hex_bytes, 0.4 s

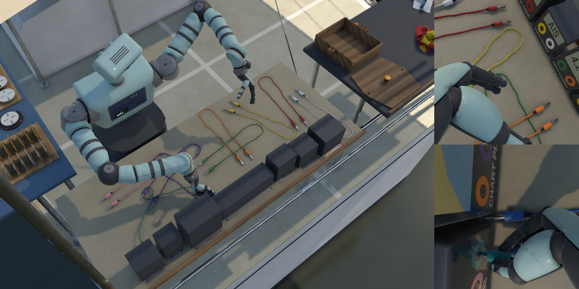R -74 1583 763, 90 37 -23, -42 88 -22, 2, tips 11 31 103, 13 52 105, 6 38 53. L 82 1409 1139, -18 50 -85, -65 -71 -28, 81, tips 13 10 103, 18 -89 104, 3 -90 105. Base. Camera 1628, -3 84 54, 100 3 0

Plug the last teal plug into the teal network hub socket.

8018037FB800800800EB88017DD8027FE826804800800800800800800800800800000800800800800800800800800800800800800
